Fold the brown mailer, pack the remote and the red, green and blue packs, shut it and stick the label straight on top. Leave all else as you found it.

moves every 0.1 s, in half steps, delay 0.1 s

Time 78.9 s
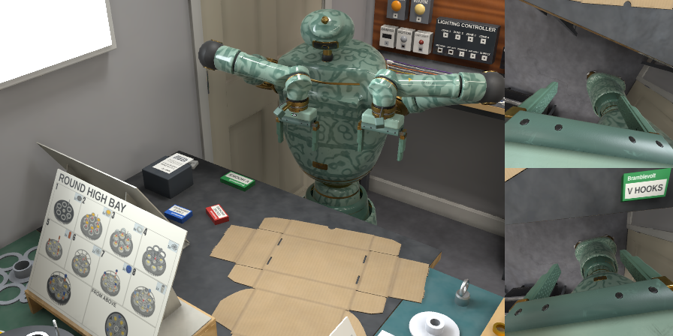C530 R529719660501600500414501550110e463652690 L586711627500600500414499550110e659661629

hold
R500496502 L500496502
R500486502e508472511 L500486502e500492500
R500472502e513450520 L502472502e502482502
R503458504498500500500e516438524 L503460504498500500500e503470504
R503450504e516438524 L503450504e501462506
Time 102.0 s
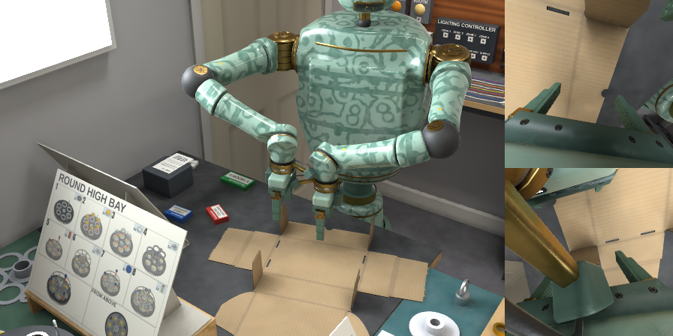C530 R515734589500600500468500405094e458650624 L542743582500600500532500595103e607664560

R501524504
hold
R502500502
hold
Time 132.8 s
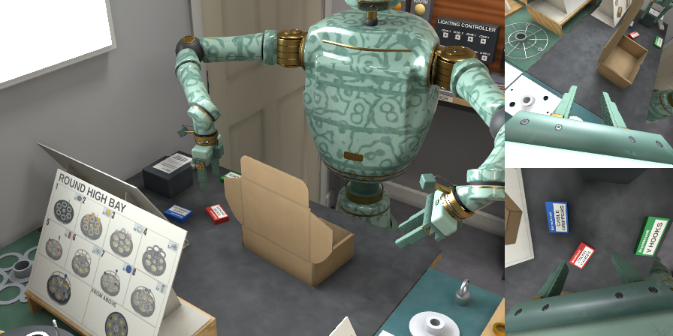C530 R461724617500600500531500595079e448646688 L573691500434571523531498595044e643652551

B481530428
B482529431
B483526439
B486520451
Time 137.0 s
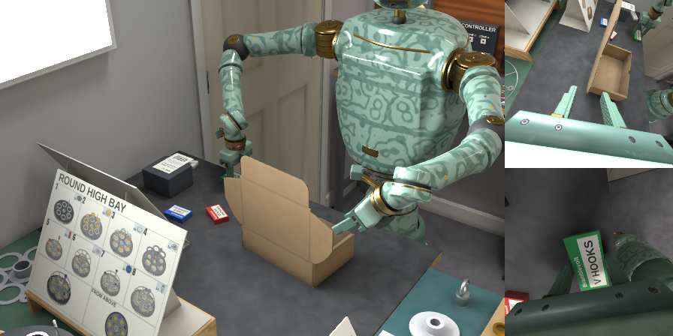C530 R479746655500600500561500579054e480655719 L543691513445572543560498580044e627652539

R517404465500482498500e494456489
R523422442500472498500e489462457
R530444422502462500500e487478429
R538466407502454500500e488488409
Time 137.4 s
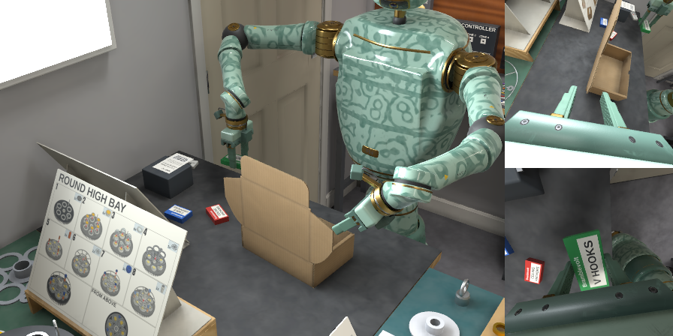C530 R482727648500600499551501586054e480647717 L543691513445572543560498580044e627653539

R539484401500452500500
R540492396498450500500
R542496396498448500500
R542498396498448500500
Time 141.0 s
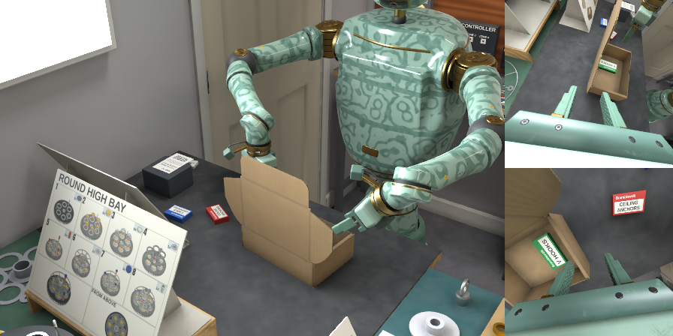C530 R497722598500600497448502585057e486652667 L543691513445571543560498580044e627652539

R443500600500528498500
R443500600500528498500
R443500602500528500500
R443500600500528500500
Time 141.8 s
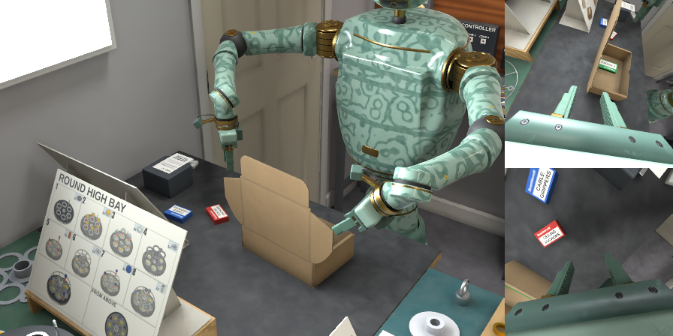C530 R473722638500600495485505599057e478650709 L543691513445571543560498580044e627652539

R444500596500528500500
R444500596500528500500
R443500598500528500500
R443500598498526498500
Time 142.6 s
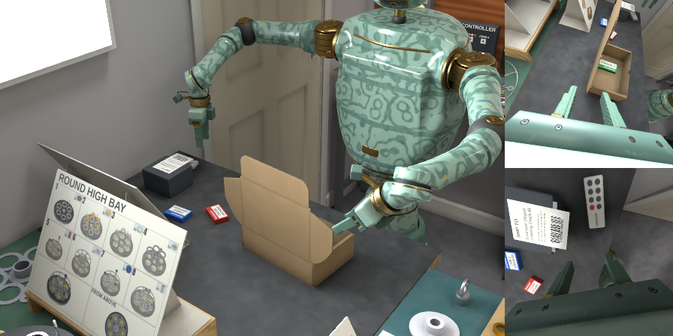C530 R449723678498600493523507597057e488649740 L543691513445571543560498580044e627652539

R443550548500512500500
R446564531500508502500
R466548514
R488520504
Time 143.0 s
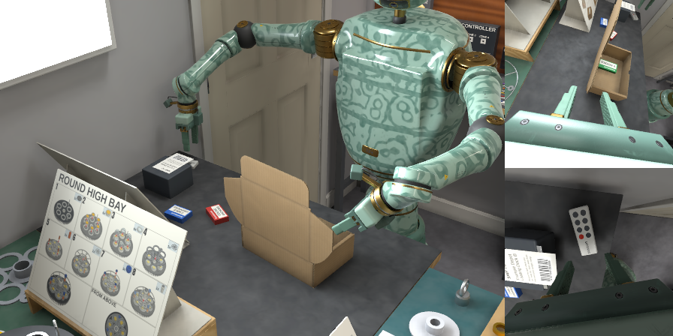C530 R438732687499600493531507595057e488651739 L543691513445572543560498580044e627652539

R500502500
hold
hold
hold
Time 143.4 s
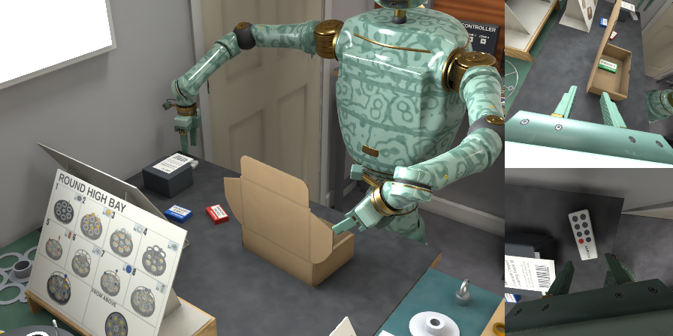C530 R437735687498600493531507595057e487652737 L544691513445571543560498580044e627652539

hold
R484536503e488506476
R469568507
R470570505
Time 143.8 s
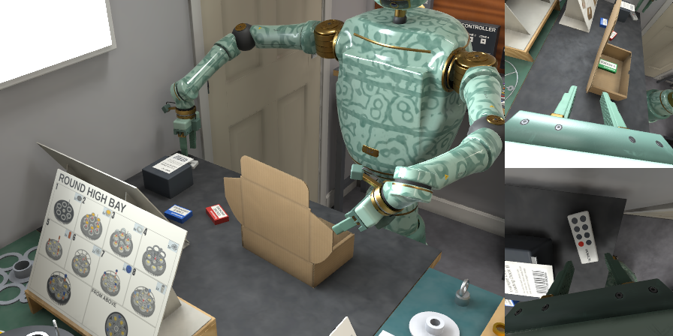C530 R435740688498600493531507595057e486653736 L544691513445571543560498580044e627652539

R486550504
R498526502
R500510502
hold
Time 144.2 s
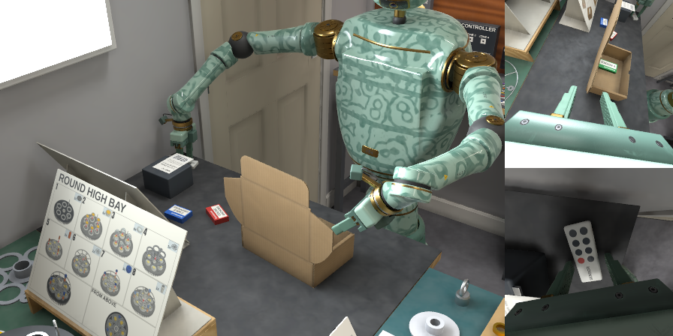C530 R432749688498600493531507595057e484657729 L543691513445572543560498580044e627652539

hold
R502500500500500500476
hold
hold
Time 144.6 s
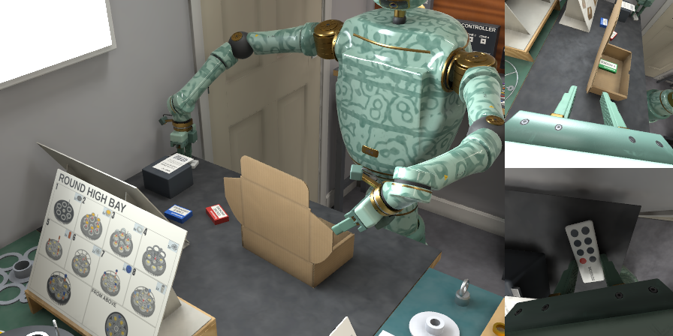C530 R432749688498600493531507595041e484658729 L543691513445572543560498580044e627652539

hold
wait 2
R507454503
R512410502
R520390499500498500500
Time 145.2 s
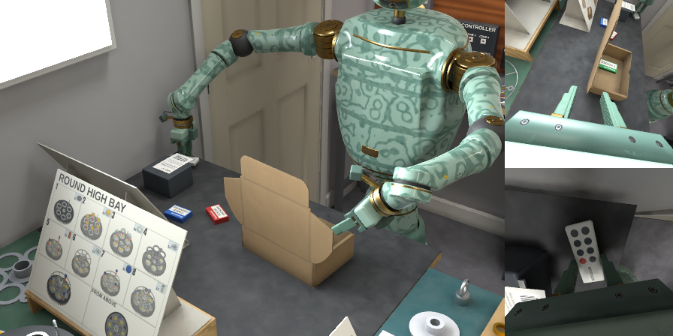C530 R432743688497600493531507595041e485656731 L543691513445572543560498580044e627652539

R526402488500496498500
R533424468502490498500
R542450447502484500500
R555472424502478500500
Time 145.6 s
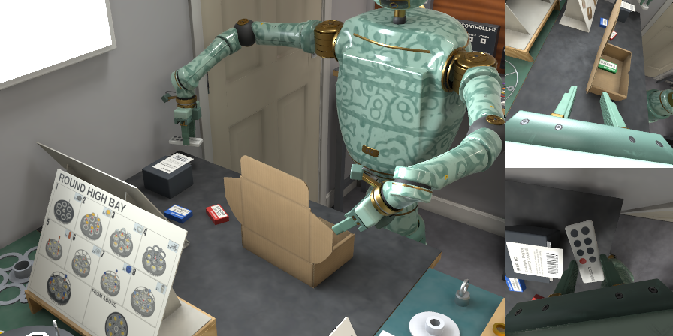C530 R438725684498600494527507596041e488650739 L543691513445571543560498580044e627652539

R563488411502476500500
R564496405502474500500e479494457
R566498405500474500500
R564496405500474500500
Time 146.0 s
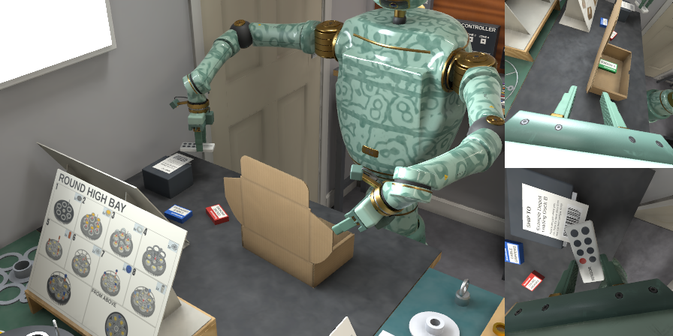C530 R451723666498600495510505599041e485649733 L543691513445572543560498580044e627652539

R566498406502472500500
R566498406502472500500
R566498405500474500500
R564496405500474500500
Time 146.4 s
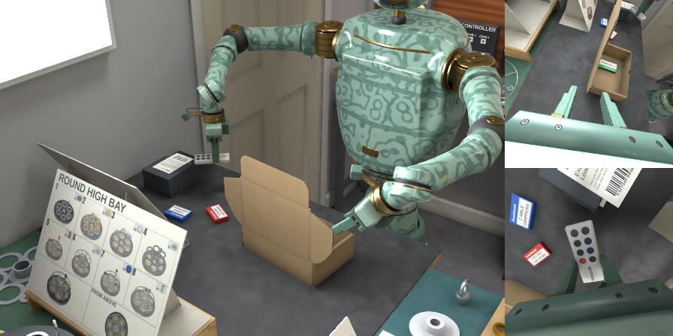C530 R463723649499600496492504600041e480649720 L543691513445572543560498580044e627652539

R564498407500474500500
R566498406500474500500
R566498405502474500500
R564496405502474500500
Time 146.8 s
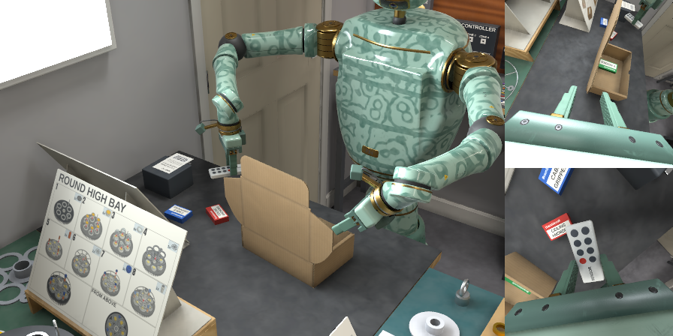C530 R479723627500600497472503596041e478650702 L543691513445572543560498580044e627652539

R564498405500472500500
R566498406500472500500
R566498406500474502500
R564496405500474502500
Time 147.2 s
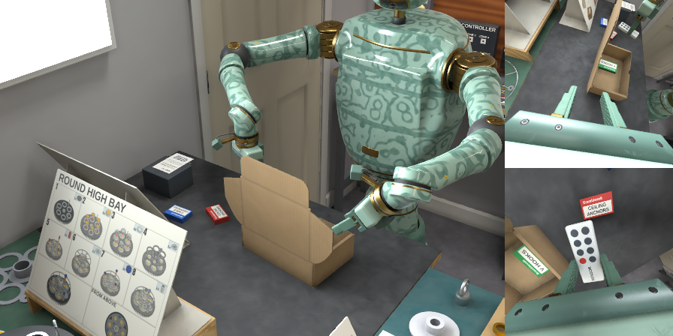C530 R492723607501600499453502588041e481651681 L543691513445572543560498580044e627652539

R564496405500474500500
R564496405500474500500
R562500407500474502500
R558508416498476502500
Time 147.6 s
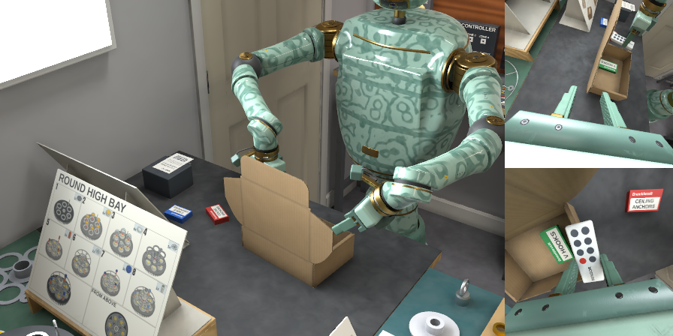C530 R506722587501600500438500578041e490653660 L543691513445572543560498580044e627652539

R551522427498480500500
R536544448498486500500
R521566468500490500500
R508586485
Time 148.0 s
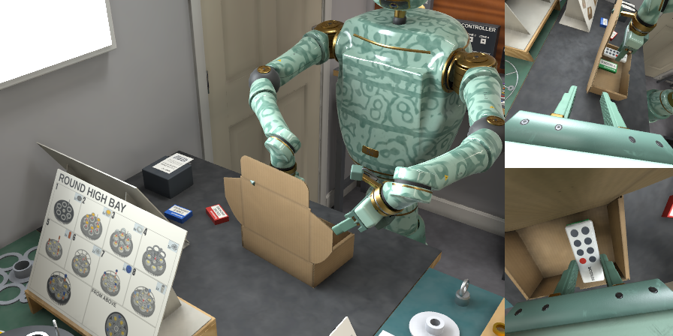C530 R515729573501600501428500569041e503658645 L544691513445572543560498580044e627652539

R499590496
R496564503e518530497
R496528503498500502510
R496506503
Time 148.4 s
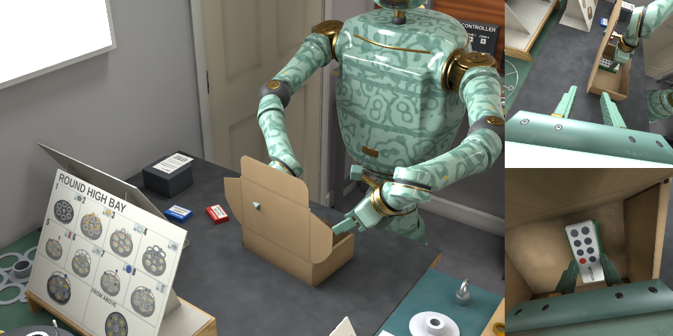C530 R516744572500600501427500568046e510668641 L543691513445572543560498580044e627652539

hold
hold
hold
hold
R500454502
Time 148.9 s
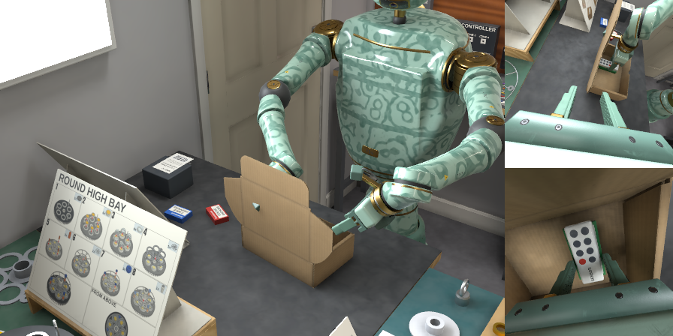C530 R516744572500600500427500568051e510668641 L543691513445571543560498580044e627652539

R498412502
R489400508498500500500
R479416520498500500500
R461440537496498503500
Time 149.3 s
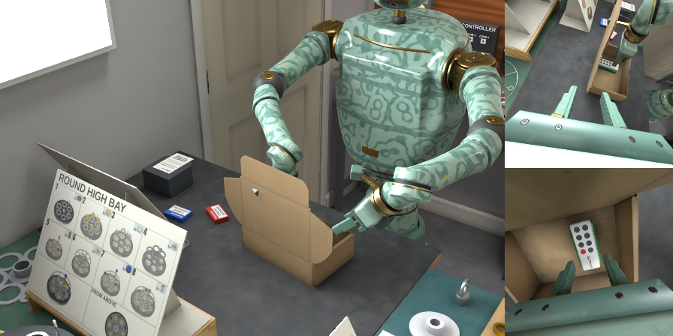C530 R516733572500600500427500568051e505660643 L543691513445571543560498580044e627652539

R443462550496496503500
R429482564497496505500
R420492571495496505500
R419498574493496505500
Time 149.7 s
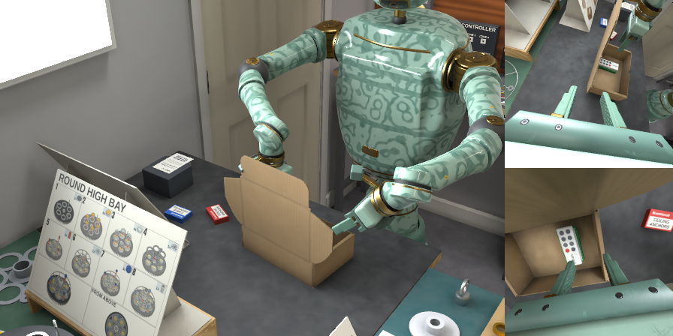C530 R504722582497600496425500567051e493654655 L543691513445571543560498580044e627652539

R417500574495496505500
R419500574495496505500
R418500572495496505500
R418500570493496505500
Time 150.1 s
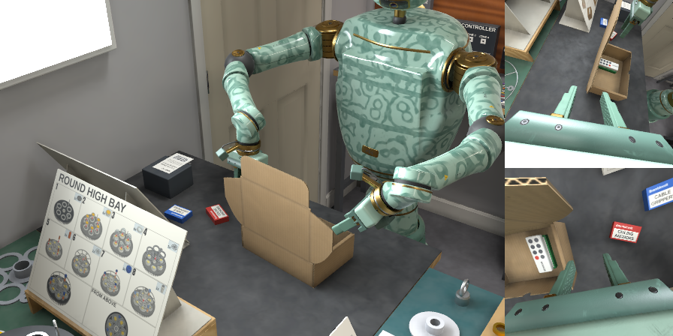C530 R487722597494599491423501564051e483654673 L543691513445571543560498580044e627652539

R415500564493496505540e482498576
R411502549491494507540
R404504531489492510540
R399508512489492510510
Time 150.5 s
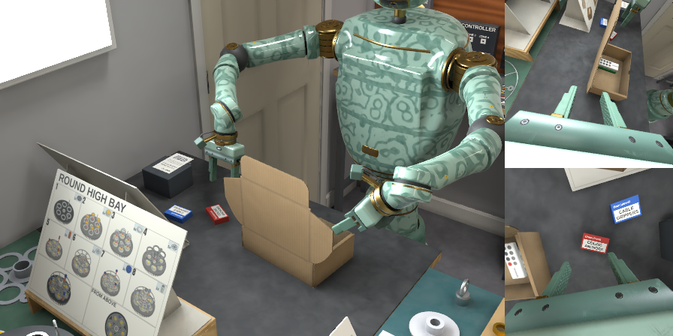C530 R469722609490598485421501561084e479655689 L543691513445571543560498580044e627652539

R395512500487492510500
R401520491487492510500
R412534492487494510500
R432554493491496507500
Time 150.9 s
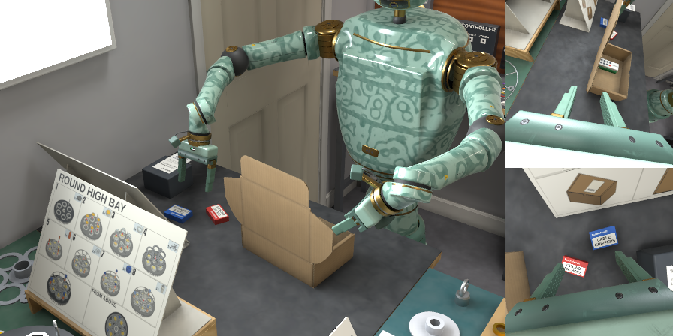C530 R448725610485596476418501557094e480659691 L543691513445572543560498580044e627652539

R450566494495498505500
R475550494497498505500
R491522497
hold
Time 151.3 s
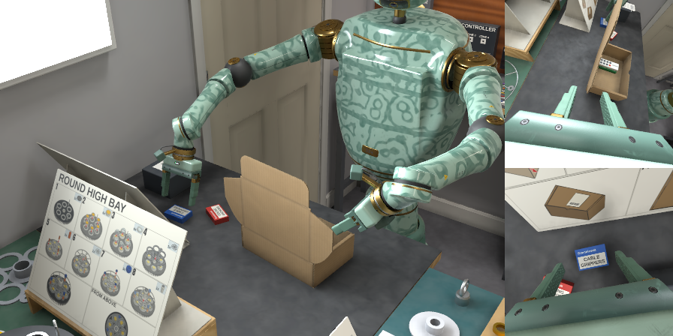C530 R437737609482594472416500554094e482666686 L543691513445572543560498580044e627652539

R502500500
hold
hold
hold
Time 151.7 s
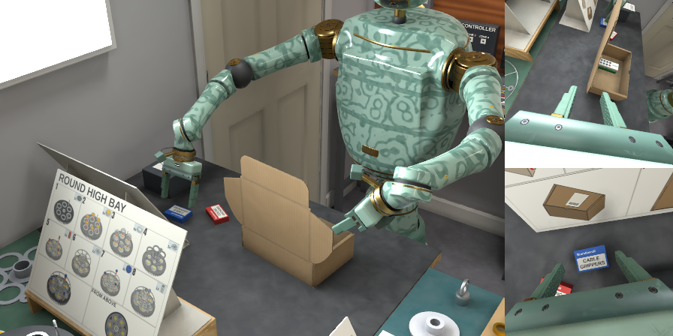C530 R436737609481594471416500554094e482666686 L543691513445572543560498580044e627652539

hold
R501538504
R499572504500502500500
R499564504
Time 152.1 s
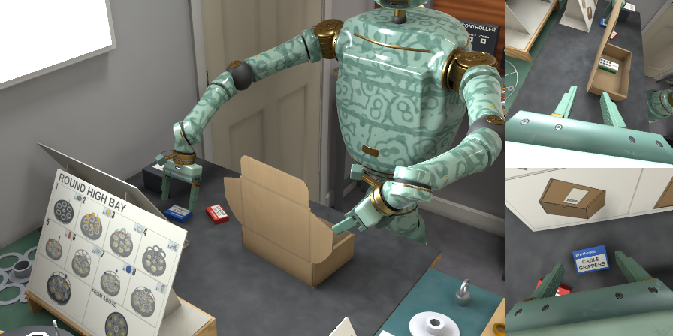C530 R436740609481594471416500554094e483668685 L544691513445571543560498580044e627652539

R500530502
hold
hold
R500498500
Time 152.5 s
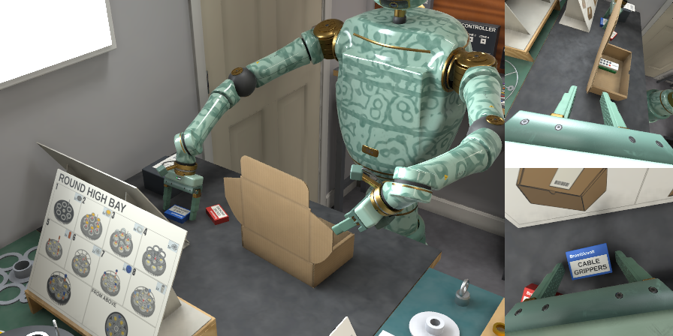C530 R436749610481594471417500555094e485672682 L543691513445572543560498580044e627652539

R500500500500500500467
hold
hold
hold
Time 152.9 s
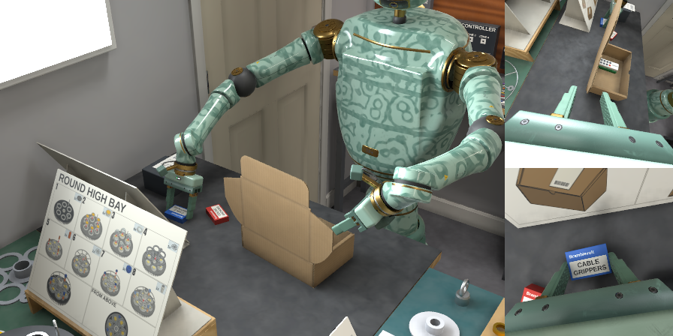C530 R436749610481594472417500555069e485672682 L543691513445571543560498580044e627652539

R500498500
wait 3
R502452502e485470519
R506408501e475446534
R517388503
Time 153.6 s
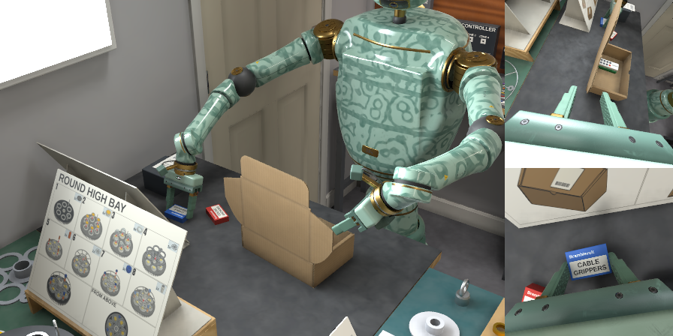C530 R436746610481594471417500555069e484671683 L543691513445572543560498580044e627652539

R531400503500502498500
R551424504500504498500
R574448505502506500500
R594470507502508500500
